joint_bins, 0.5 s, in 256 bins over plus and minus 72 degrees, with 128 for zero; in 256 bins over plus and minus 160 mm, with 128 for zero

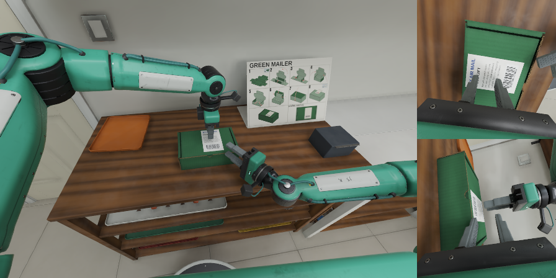R joints 73 60 -109 138 -43 -49 20, 497 -111 104, 80 60 -4, 5 0 100, 34. L joints 108 8 -111 85 108 -74 -16, 594 -51 106, 3 0 -100, -100 -4 -3, 32. Torso joints 534. Base. Head -5 45. Camera 136 -8 527, 70 -6 -71, -8 -100 0

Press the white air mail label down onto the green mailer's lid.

124 159 152 119 73 185 198 138 130 129 124 142 121 136 141 74 129 128 128 128 128 128
